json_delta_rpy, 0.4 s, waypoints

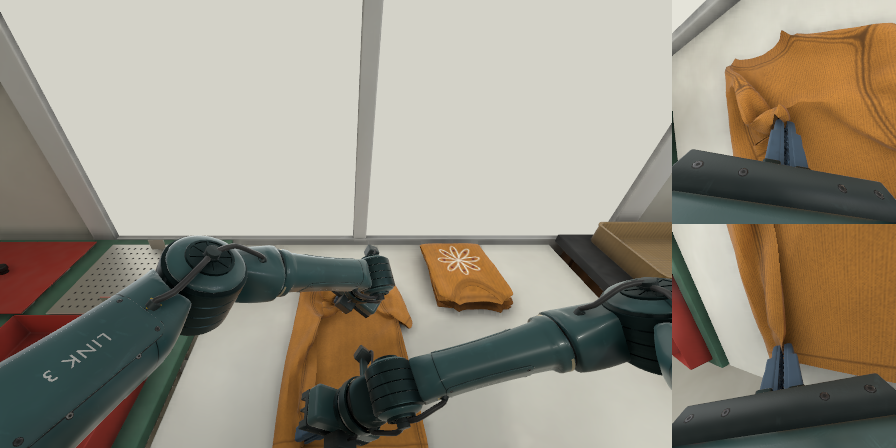R 313 49 806, 5 59 -81, 1 -81 -59, 3. L 587 -12 804, 45 28 -85, -39 -79 -47, 3. Base. Head 0 35. Camera 117 0 1358, 82 0 -57, 0 -100 0

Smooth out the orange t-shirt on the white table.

{"right": {"position": {"x": 0.3, "y": 0.2, "z": 0.3}, "grip": 0.18}, "left": {"position": {"x": -0.1, "y": 0.3, "z": -0.3}, "rotation": {"roll": 0.1, "pitch": 0.0, "yaw": 0.0}, "grip": 0.18}, "base": {"forward": 0.2, "left": 0.0, "turn_left": 0.0}}
